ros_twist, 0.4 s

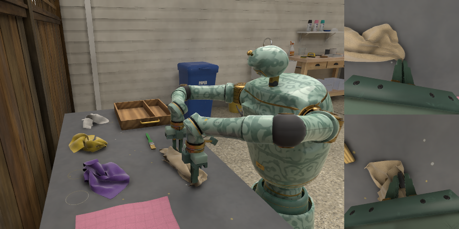R 526 -148 19, 0 1 -100, -99 11 0, 16. L 559 117 41, 0 0 -100, 1 100 0, 2. Base. Camera 886 816 563, -31 -89 -33, -94 33 0

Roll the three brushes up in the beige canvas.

right_twist: {linear: {x: 0.007, y: 0.000, z: -0.001}, angular: {x: 0.00, y: 0.01, z: 0.00}}
right_gripper: {position: 0.015}
left_twist: {linear: {x: 0.000, y: 0.000, z: 0.000}, angular: {x: 0.00, y: 0.00, z: 0.00}}
left_gripper: {position: 0.003}
cmd_vel: {linear: {x: 0.000, y: 0.000}, angular: {z: 0.000}}
